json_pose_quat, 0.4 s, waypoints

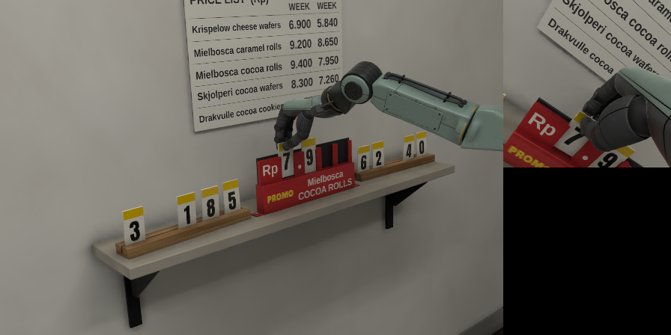R 621 146 147, 41 1 -91, 91 1 41, 0, tips 23 65 141, 27 80 152, 5 83 150, -16 101 145. Base. Camera -389 1028 428, 77 -59 -23, -61 -79 -6
{"arm": {"position": [0.621, 0.146, 0.147], "rotation": [0.145, 0.689, 0.694, 0.151], "gripper": 0.000, "thumb": [0.023, 0.065, 0.141], "index": [0.027, 0.080, 0.152], "middle": [0.005, 0.083, 0.150], "ring": [-0.016, 0.101, 0.145]}, "base": [0.000, 0.000, 0.000]}

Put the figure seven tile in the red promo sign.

{"arm": {"position": [0.620, 0.145, 0.144], "thumb": [0.025, 0.073, 0.137], "index": [0.027, 0.070, 0.150], "middle": [0.005, 0.081, 0.149]}}
